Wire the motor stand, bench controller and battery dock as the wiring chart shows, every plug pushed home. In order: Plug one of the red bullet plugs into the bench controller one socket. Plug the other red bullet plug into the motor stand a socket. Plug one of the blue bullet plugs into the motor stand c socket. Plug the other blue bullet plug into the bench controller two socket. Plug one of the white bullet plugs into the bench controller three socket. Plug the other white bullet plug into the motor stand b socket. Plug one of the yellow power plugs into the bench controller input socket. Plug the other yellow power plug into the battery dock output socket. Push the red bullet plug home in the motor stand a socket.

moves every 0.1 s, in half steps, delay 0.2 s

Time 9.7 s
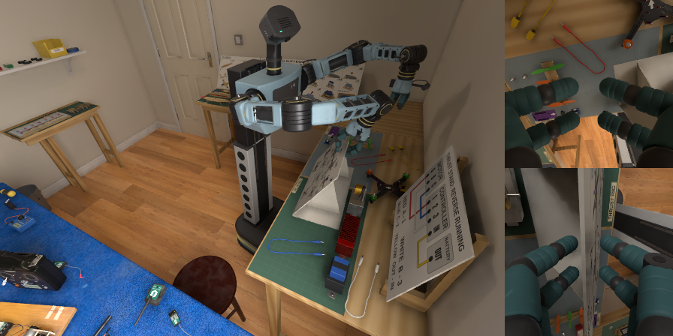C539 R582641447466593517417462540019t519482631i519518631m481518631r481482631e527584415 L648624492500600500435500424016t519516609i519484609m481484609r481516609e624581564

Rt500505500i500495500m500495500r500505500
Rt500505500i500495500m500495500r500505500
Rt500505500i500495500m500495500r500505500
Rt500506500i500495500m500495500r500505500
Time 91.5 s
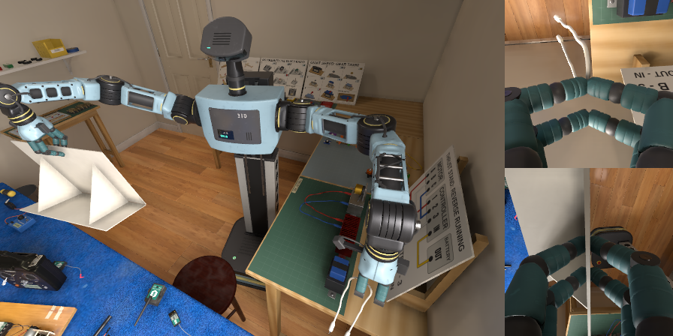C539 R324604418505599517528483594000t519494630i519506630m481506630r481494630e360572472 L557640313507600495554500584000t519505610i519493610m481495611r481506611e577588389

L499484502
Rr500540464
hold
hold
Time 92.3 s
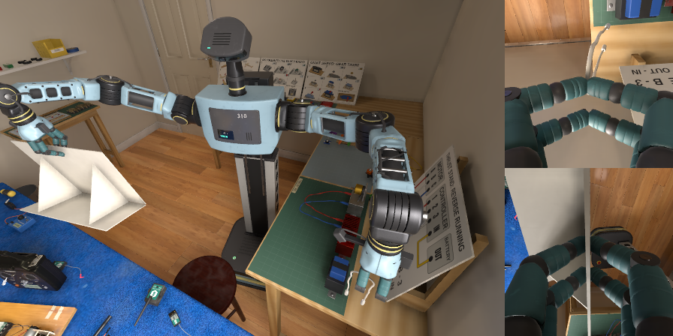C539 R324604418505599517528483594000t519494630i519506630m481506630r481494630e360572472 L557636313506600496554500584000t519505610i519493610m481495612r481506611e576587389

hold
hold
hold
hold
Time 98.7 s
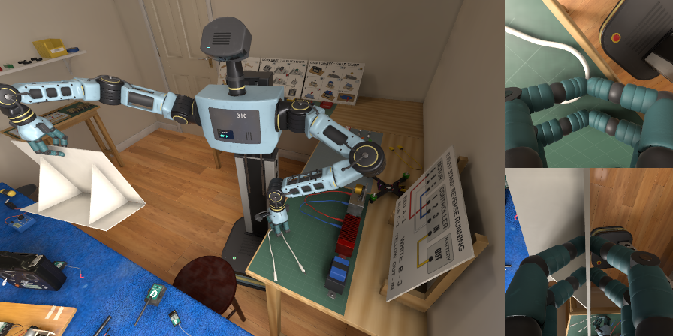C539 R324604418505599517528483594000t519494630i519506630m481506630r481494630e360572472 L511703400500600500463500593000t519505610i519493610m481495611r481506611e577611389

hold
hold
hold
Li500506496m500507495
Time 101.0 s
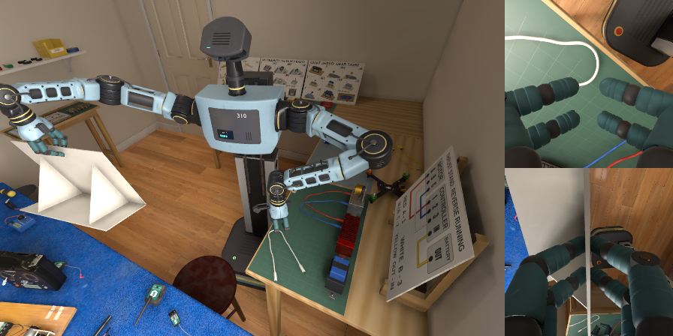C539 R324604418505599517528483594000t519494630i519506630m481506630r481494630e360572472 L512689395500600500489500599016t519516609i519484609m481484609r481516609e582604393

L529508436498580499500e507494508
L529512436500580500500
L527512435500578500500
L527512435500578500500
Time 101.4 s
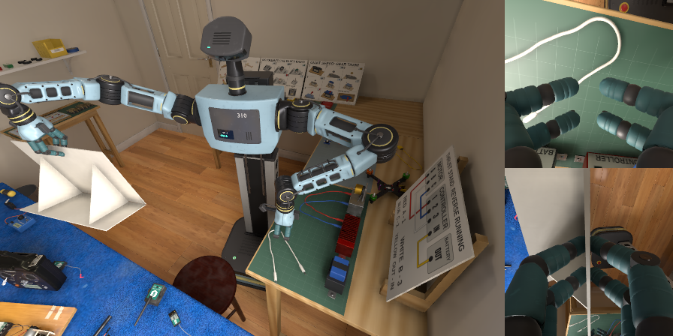C539 R324604418505599517528483594000t519494630i519506630m481506630r481494630e360572472 L517689384500600500536500593016t519516609i519484609m481484609r481516609e586602396

L526512437498576499500
L525512445498568499500
L521510455498560499500
L516508465498546499500
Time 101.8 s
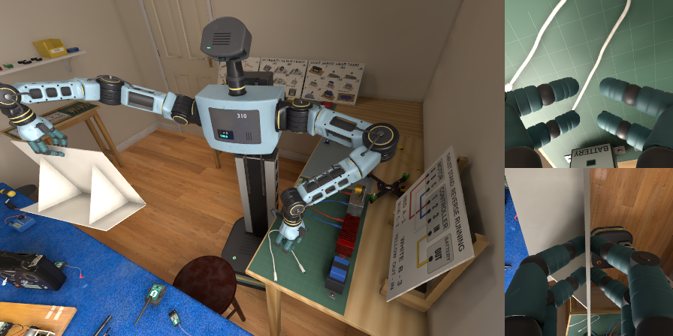C539 R324604418505599517528483594000t519494630i519506630m481506630r481494630e360572472 L522691371500600500579500562016t519516609i519484609m481484609r481516609e586602396

L512504475498532499500
L508502486500518500500
hold
hold
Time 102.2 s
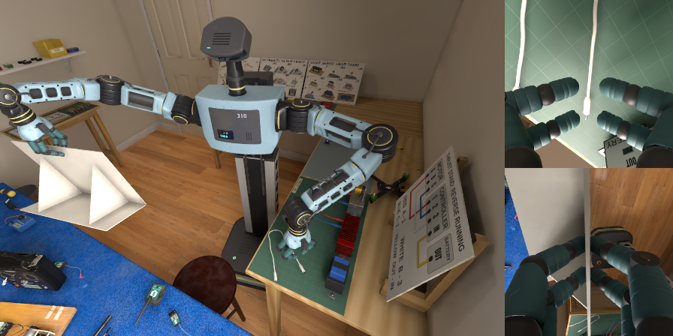C539 R324604418505599517528483594000t519494630i519506630m481506630r481494630e360572472 L525693366500600500592500540016t519516609i519484609m481484609r481516609e586602396

hold
L504522502
L504542500497502501500
L504550500
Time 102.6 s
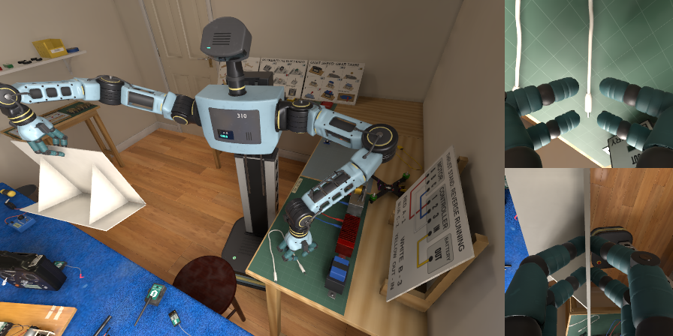C539 R324604418505599517528483594000t519494630i519506630m481506630r481494630e360572472 L525693365500600500593500537016t519516609i519484609m481484609r481516609e585602395

L504544502
L504536502
L501530503
L501520503
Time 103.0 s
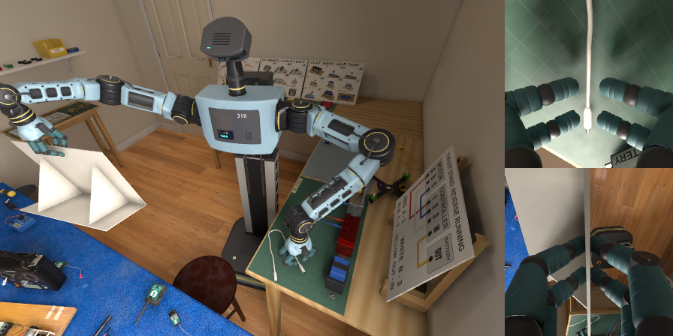C539 R324604418505599517528483594000t519494630i519506630m481506630r481494630e360572472 L525701364500600500593500536016t519516609i519484609m481484609r481516609e584604394

L502510501
hold
hold
hold
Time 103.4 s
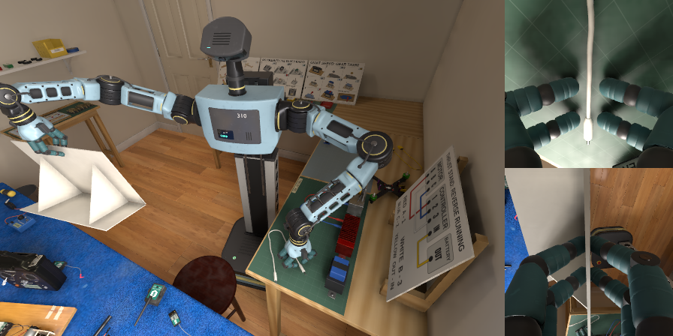C539 R324604418505599516528483594000t519494630i519506630m481506630r481494630e360572472 L525704365500600499593500536016t519516609i519484609m481484609r481516609e582606393

Lt500495500i500505500m500505500r500495500
hold
hold
Lt500496501i500504501m500505501r500496501
Lt500496501i500504501m500504501r500496501
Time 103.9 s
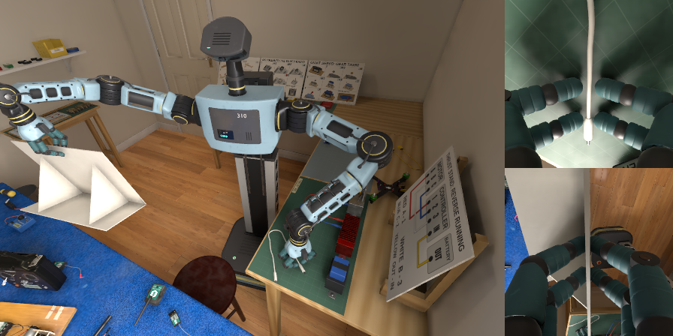C539 R324604418505599517528483594000t519494630i519506630m481506630r481494630e360572472 L525704364500600499593500536007t519512608i519488608m481488609r481512608e582606393

Lt500496501i500504501m500504501r500496501
Lt500495500i500505500m500500501
Lt500495500i500505500m500499500r500501500
Lt500499499i500501499m500501499r500499499
Lt500497498i500505497m500506497r500495497
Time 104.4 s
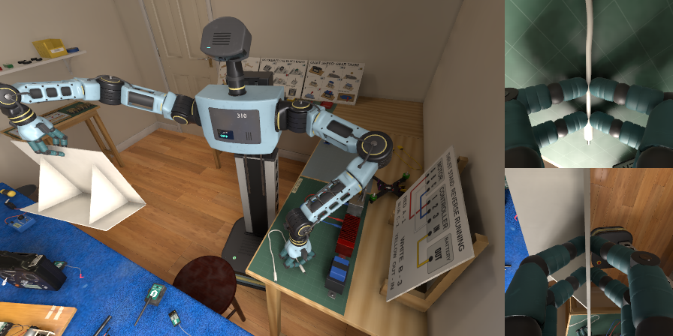C539 R324604418505599516528483594000t519494630i519506630m481506630r481494630e360572472 L525704364500600499593501536000t519508609i519491609m481491610r481508609e582606393

Lt500495496i500508494m500509494r500491494
Lt500494495i500510493m500510493r500490493
Lt500494496
Li500509494m500508494r500492494
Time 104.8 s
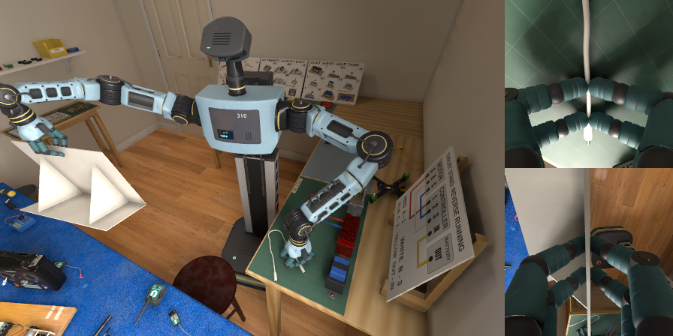C539 R324604418505599517528483594000t519494630i519506630m481506630r481494630e360572472 L525704364500600500593500536000t519507609i519492609m481493609r481507609e582606393

hold
hold
L504484502
L504464502
L507444499500498500500t500495497i500508495m500506495r500493495
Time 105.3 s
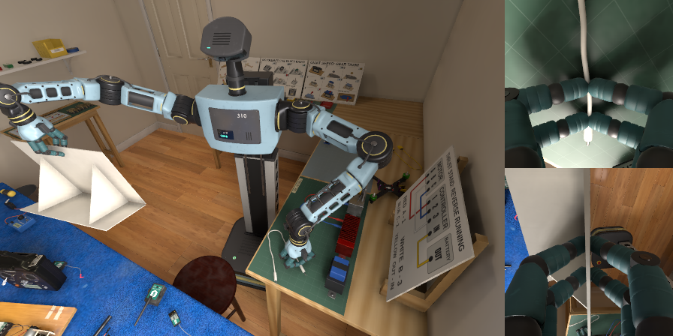C539 R324604418505599517528483594000t519494630i519506630m481506630r481494630e360572472 L525704364500600499593500536000t519507608i519492608m481494608r481506608e583606393

L510432493500494500500t500496497i500507496m500506496r500494496
L518416489500490500500i500508495
L524402482502486501500t500495496i500508494m500507495r500493495
L530392477502482501500i500509494m500508494r500492494
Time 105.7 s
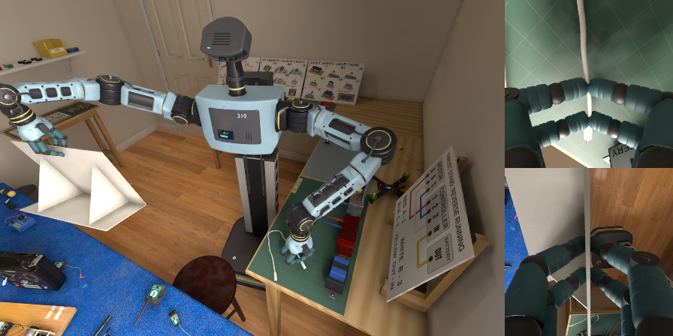C539 R324604418505599517528483594000t519494630i519506630m481506630r481494630e360572472 L526696364500600499593501537000t519507609i519492609m481493608r481506608e586603396

L531390475503482499500
L534388474501482498500
L534388474501482498500
L534388474500482500500
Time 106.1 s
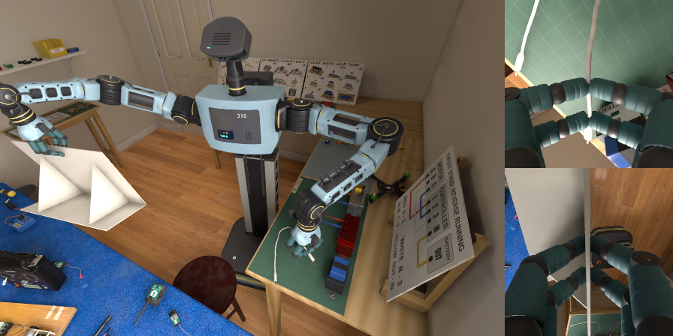C539 R324604418505599517528483594000t519494630i519506630m481506630r481494630e360572472 L531676360499600500588501547000t519506608i519493608m481494608r481506608e592599403

L534390474500482500500
L535392472501482498500
L534398474501484498500
L530414478501486498500
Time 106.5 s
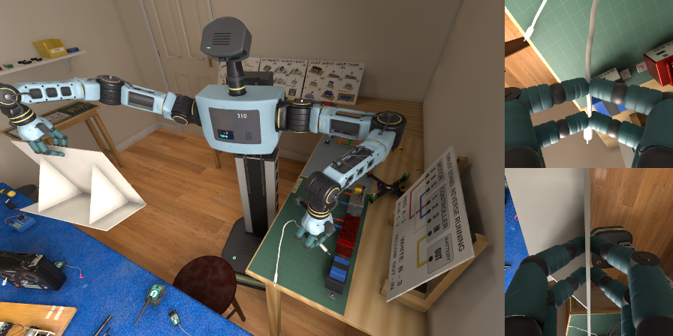C539 R324604418505599517528483594000t519494630i519506630m481506630r481494630e360572472 L537656355499600499583501556000t519506608i519493608m481494608r481506608e594597407

L522434486500490500500
L514462493
L508482497500496500500
Lt500496498i500505496m500505496r500495496
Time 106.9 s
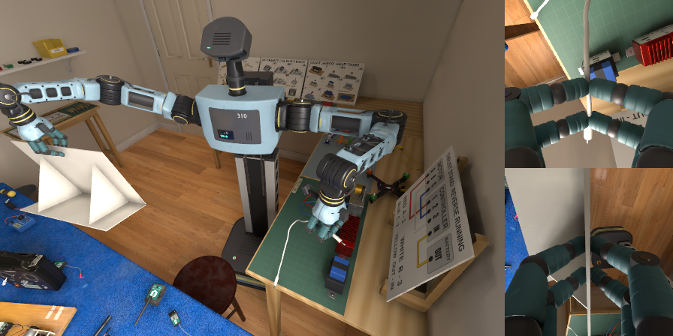C539 R324604418505599517528483594000t519494630i519506630m481506630r481494630e360572472 L541643351500600499578501562000t519506608i519494608m481494608r481506608e594595407

Lt500498499i500503498m500503498r500497498
L501500503
L501500503
hold
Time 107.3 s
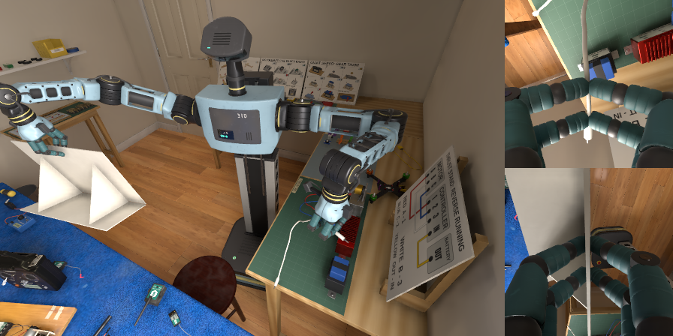C539 R324604418505599517528483594000t519494630i519506630m481506630r481494630e360572472 L542641351500600499577501564000t519506609i519493609m481493608r481507609e594595407

hold
B499498503
B495493514
B489483531
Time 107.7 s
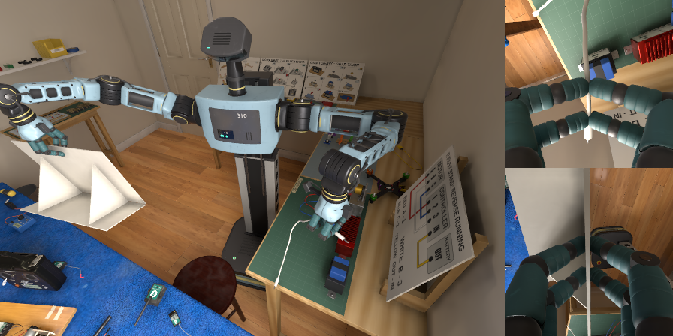C539 R324604418505599517528483594000t519494630i519506630m481506630r481494630e360572472 L542641351500600499577501564000t519507609i519493609m481493609r481507609e594595407

Rt499528482i500459459m500459459r501540465 L499496506500500500500 B484474548
B480467559
B478464564
B479465563
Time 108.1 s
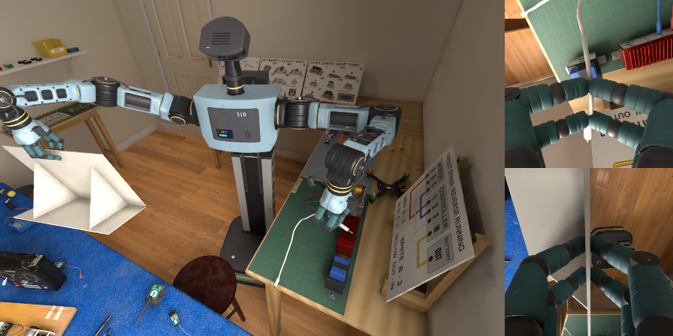C539 R326604410503598517520483596000t518494630i519506630m481506630r481494630e356572467 L548641361500600500572501570000t519507609i519493609m481493609r481507609e595595422

B482469556
B486477543
B491486526
hold
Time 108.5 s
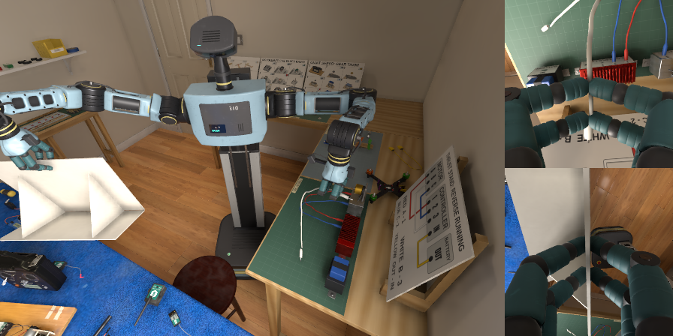C539 R327604396500599517503483599000t518494630i519506630m481506630r481494630e348572456 L554640387500600499558500581000t519507609i519493609m481493609r481507609e591595454

hold
hold
hold
hold
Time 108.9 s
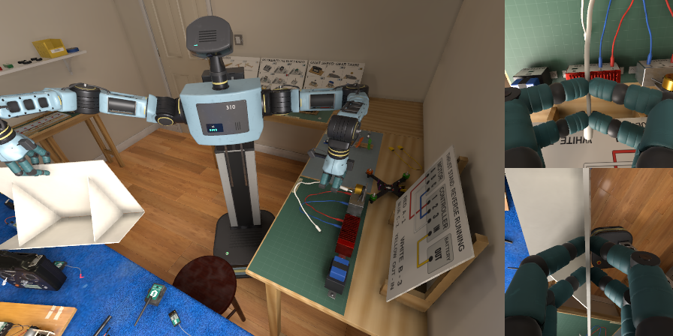C539 R328604391499599517498483598000t518494630i519506630m481506630r481494630e346572453 L556641393500600500554500584000t519507609i519493609m481493609r481507609e589595462

hold
hold
hold
hold
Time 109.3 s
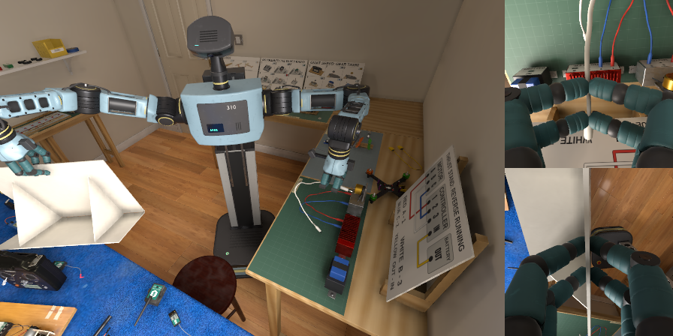C539 R328604391499599517498483599000t518494630i519506630m481506630r481494630e346572453 L556640393500600500554500584000t519507609i519493609m481493609r481507609e589595462

L484506477
L465510451
L446514425498498499500
L436518414t500497498i500504497m500504497r500496497
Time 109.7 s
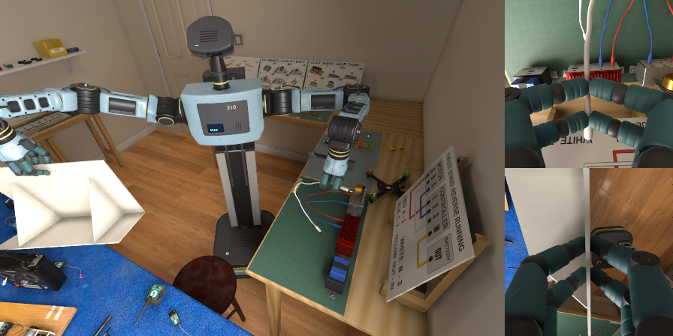C539 R329604391499599517498483599000t518494630i519506630m481506630r481494630e346572453 L555641390500600500554500584000t519507609i519493609m481493609r481507609e588594457

L431520409496496498500i500505496m500505496r500495496
L431522409t500496497i500506496m500506496r500494496
L432532418496496498500t500495497i500507495m500507495r500493495e434494413
L435548435t500495496i500508494m500508494r500492494
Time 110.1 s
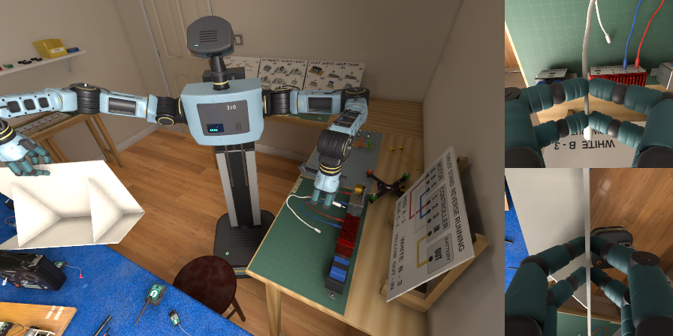C539 R328604391499599517498483598000t518494630i519506630m481506630r481494630e346572453 L545644377501600500553500585000t519507609i519493609m481493609r481507609e582592445

L452570476495496498500
L470586517t500495496
L492592556496496498500
L505590575
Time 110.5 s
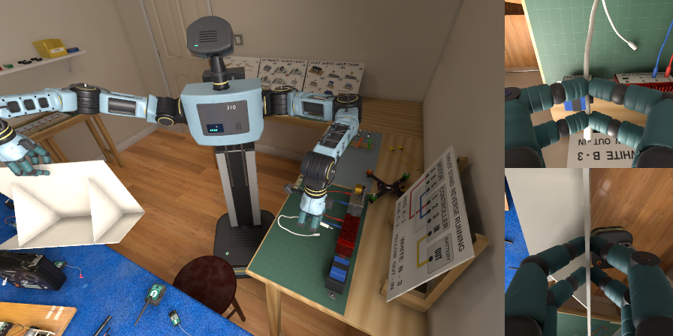C539 R328604391499599517498483598000t518494630i519506630m481506630r481494630e346572453 L533654365503600499551499586000t519506608i519493608m481493608r481507609e572593432

L513586583498498499500
L515586584498498499500e532524541
L515584584e529520542
L518580585500498500500t500495497i500507495m500507495r500493495
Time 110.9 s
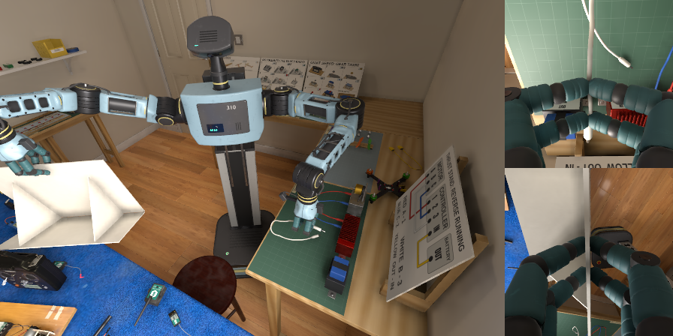C539 R328604391499599517498483599000t518494630i519506630m481506630r481494630e346572453 L533668376504600498550500587000t519506608i519493608m481493608r481507609e577598437

L520578586501498498500t500496498i500506496
L524576583i500505496m500506496r500494496
L524572568500498500500t500498499i500503498m500504498r500496498
L524564548500498500500
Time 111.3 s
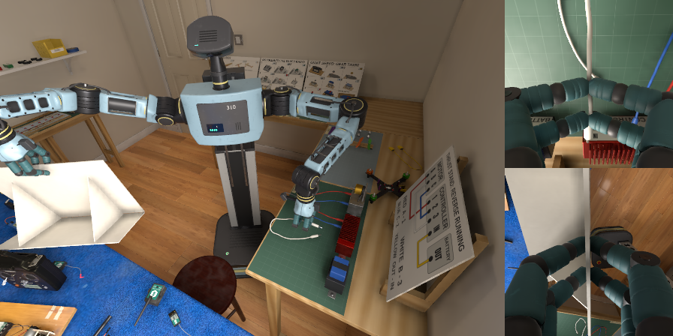C539 R328604391499599517498483598000t518494630i519506630m481506630r481494630e346572453 L536683390505600497549500587000t519506609i519493609m481493608r481507609e582601445

L522558523
L519550506t500497498i500505497r500496497
L514532498
Rt501528482 L507514499t500496497m500505496r500495496
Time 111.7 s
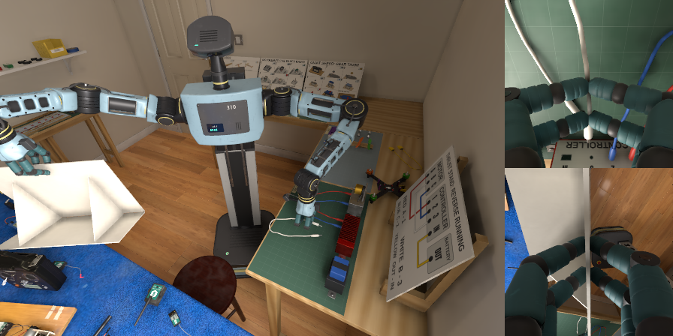C539 R328604391499599517498483599000t518494630i519506630m481506630r481494630e346572453 L540696400505600497548500588000t519507609i519493609m481493609r481507609e585606449

Lt500497498m500504497r500496497
L501500503498500499500i500504497
hold
hold
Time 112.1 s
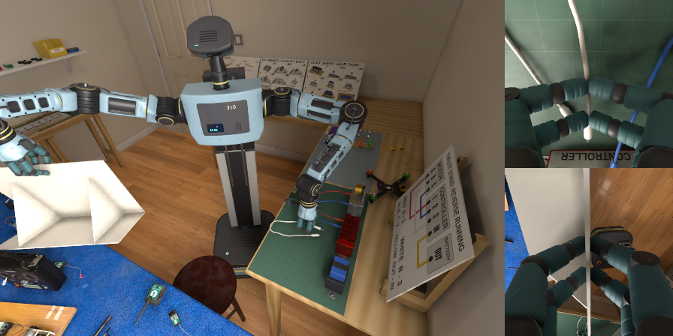C539 R328604391499599517498483598000t519494630i519506630m481506630r481494630e346572453 L541699399505600498548500588000t519507609i519493609m481493609r481507609e584606449

hold
hold
hold
hold
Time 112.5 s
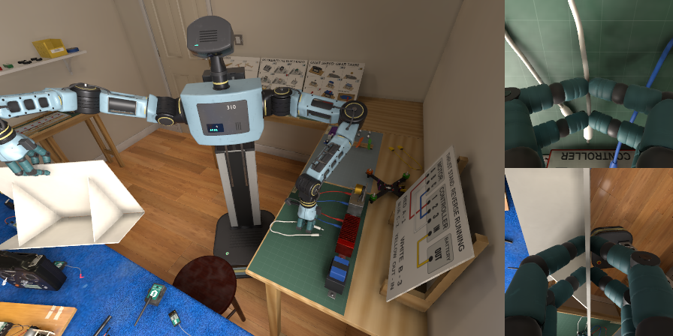C539 R328604391499599517498483598000t519494630i519506630m481506630r481494630e346572453 L541699399506600497548500588000t519507609i519493609m481493609r481507609e584607449

hold
hold
hold
hold
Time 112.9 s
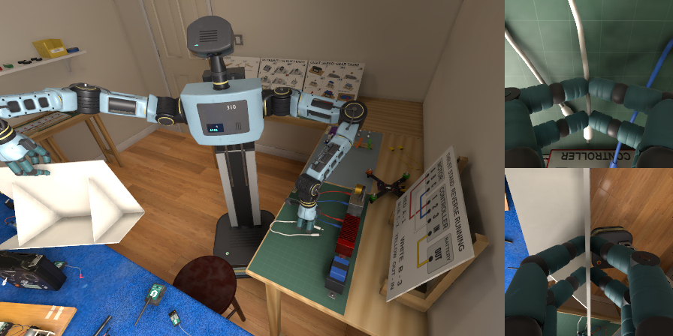C539 R328604391499599517498483599000t519494630i519506630m481506630r481494630e346572453 L541699399506600497548500588000t519507609i519493609m481493609r481507609e584606449

hold
hold
hold
hold
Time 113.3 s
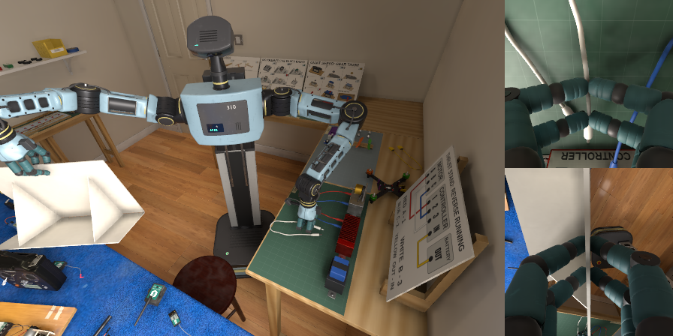C539 R328604391499599517498483598000t519494630i519506630m481506630r481494630e346572453 L541699399506600497548500588000t519506609i519493609m481493609r481507609e584606449

hold
hold
hold
hold
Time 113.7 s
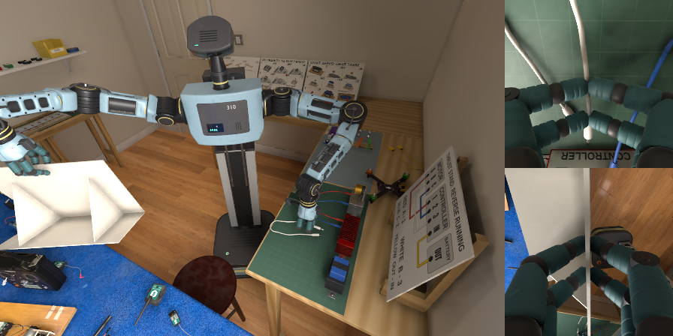C539 R328604391499599517498483598000t519494630i519506630m481506630r481494630e346572453 L541699399506600497548500588000t519506609i519492609m481493609r481507609e584606449

hold
L499470488
L494438475
L490408460e497468488
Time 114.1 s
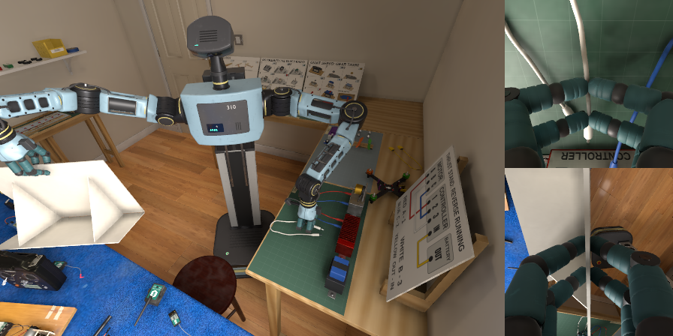C539 R328604391499599517498483598000t519494630i519506630m481506630r481494630e346572453 L541699399506600497548500588000t519506609i519492609m481493609r481507609e584606449

L485400451i500505497m500505497r500495497
L476408432t500496497i500506496m500506496r500494496
L467426414i500507495r500493495
L456454399t500495496i500508494m500507494r500493494
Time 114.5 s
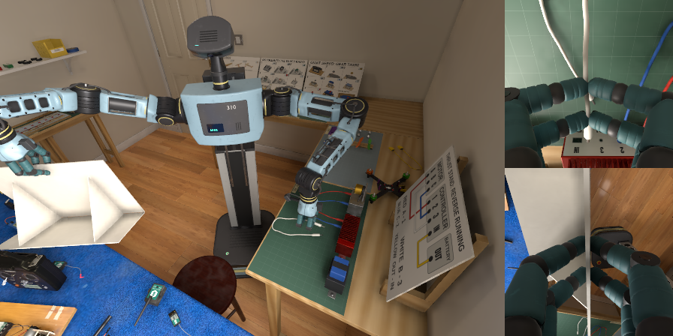C539 R328604391499599517498483598000t519494630i519506630m481506630r481494630e346572453 L540686393505600497548500588000t519506609i519492609m481493609r481507609e584602448

L451474390t500497498i500505497m500505497r500495497
L448490386t500496497i500506496m500506496r500494496
L449498391i500507495m500506495r500494495e414504419
L456522409497500501500t500495496m500507494r500493494
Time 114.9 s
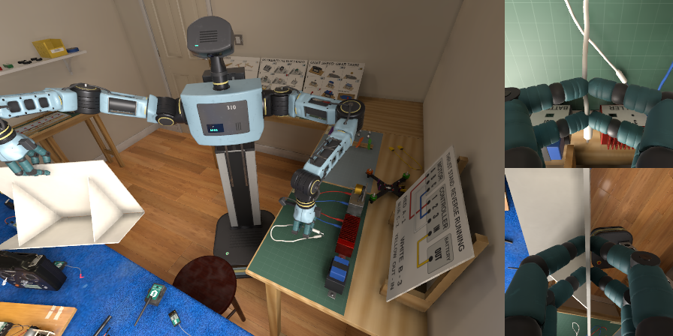C539 R328604391499599517498483599000t519494630i519506630m481506630r481494630e346572453 L532676373506600498548499588000t519506609i519493609m481493609r481507609e572600431

L464546431i500509494m500508494r500492494
L475572458
L483586479r500492494
L491592496
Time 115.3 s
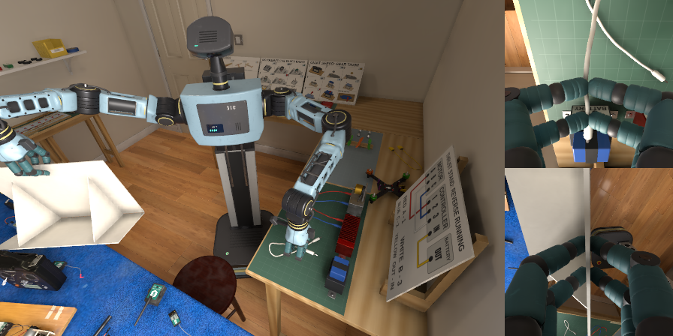C539 R328604391499599517498483599000t519494630i519506630m481506630r481494630e346573453 L524679358505600498548499588000t519506609i519493609m481493609r481507609e561602422

L499590508
L512566532e507522508
L527538556
L537514574
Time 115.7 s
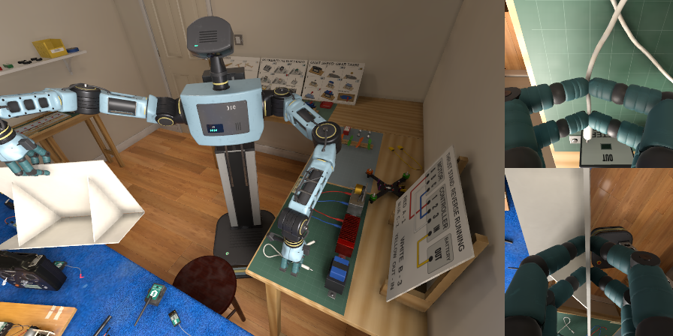C539 R328604391499599517498483599000t519494630i519506630m481506630r481494630e346573453 L522694355505600498548499588000t519506609i519493609m481493609r481506609e554610419

L540504580
L540500580
L539500579
L539500579
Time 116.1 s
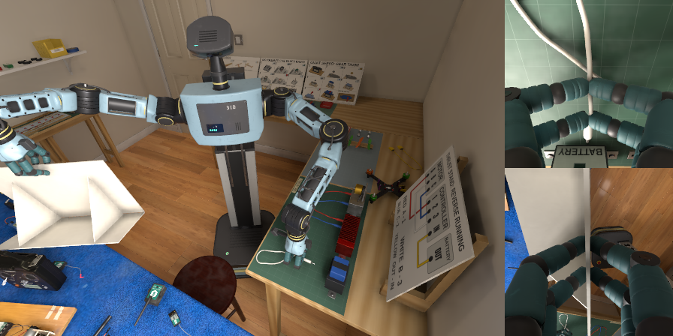C539 R328604391499599517498483598000t519494630i519506630m481506630r481494630e346572453 L527699368505600496548501588000t519506609i519493609m481493609r481506609e566609427

L540500580
L540500580e548488553
L539500579e544488553
L535500573e539488551
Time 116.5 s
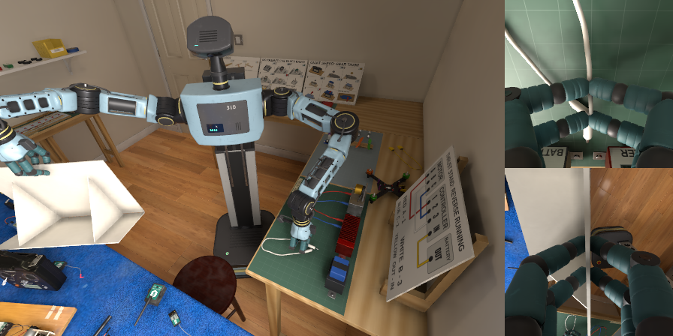C539 R328604391500599517498483598000t519494630i519506630m481506630r481494630e346572453 L533699380505600496548501588000t519506609i519494609m481493609r481506609e574608434

L531502562t500494496
L528504554
L522504548
L516502533t500496497i500505496m500506496r500494495
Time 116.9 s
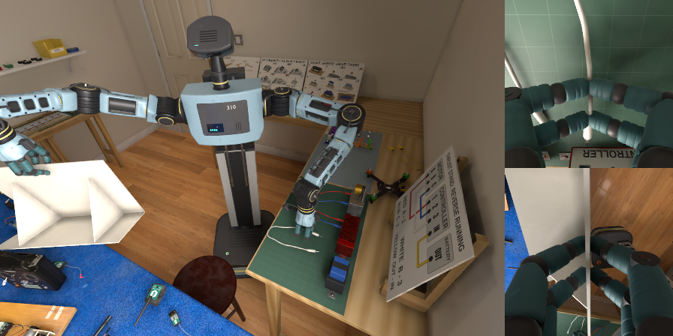C539 R328604391499599517498483598000t519494630i519506630m481506630r481494630e346572453 L539699394505600496548501588000t519506609i519494608m481493609r481506609e582606445

L508500517t500498498i500503498m500504497r500496497
hold
hold
hold
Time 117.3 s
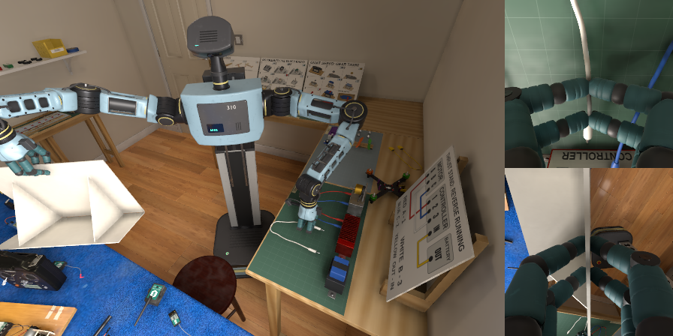C539 R328604391499599517498483599000t519494630i519506630m481506630r481494630e346572453 L541699399505600497548500588000t519506609i519494609m481493609r481507609e584606449

L515496496500498500500
L529492489
L539490483498496499500
L540490481
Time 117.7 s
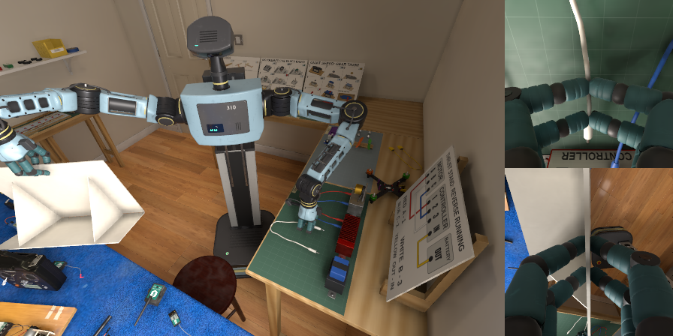C539 R328604391499599517498483598000t519494630i519506630m481506630r481494630e346572453 L542699398505600497548500588000t519507609i519494609m481493609r481507609e584606449

L539490483
L536490483499498497500
L530494487
L525498489
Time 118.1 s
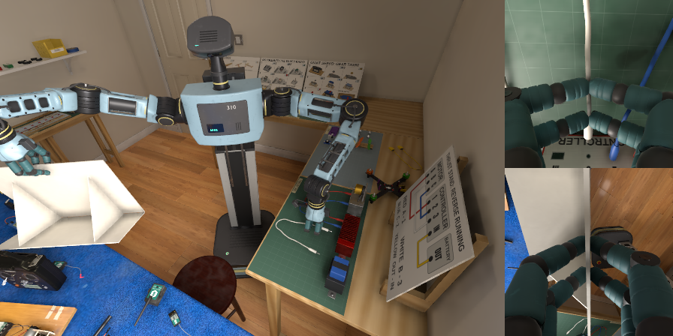C539 R328604391499599517498483599000t519494630i519506630m481506630r481494630e346572453 L549697395506600497546500589000t519507609i519494609m481493609r481507609e585605451

L519502493
L516504494
L513502495
L512500497
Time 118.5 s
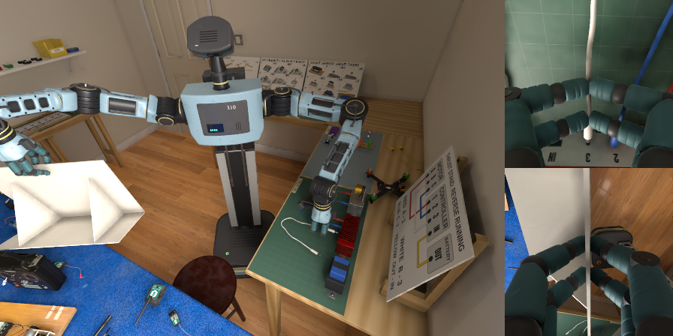C539 R328604391499599517498483599000t519494630i519506630m481506630r481494630e346572453 L554697392507600497545500589000t519507609i519494609m481493609r481507609e586605451

L510500498
hold
Lt500496498i500504497m500505497r500495496
Li500505497m500506496r500494496
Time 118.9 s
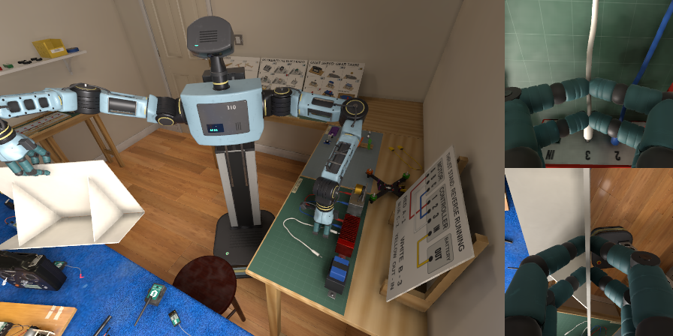C539 R328604391499599517498483599000t519494630i519506630m481506630r481494630e346572453 L555698392507600496545500589000t519507609i519494609m481493609r481507609e586605451

Lt500495497i500506496r500493495
Lt500494496i500508494m500509494r500491493
L510498498t500492493i500512490m500512490r500488489
L515498496r500487489
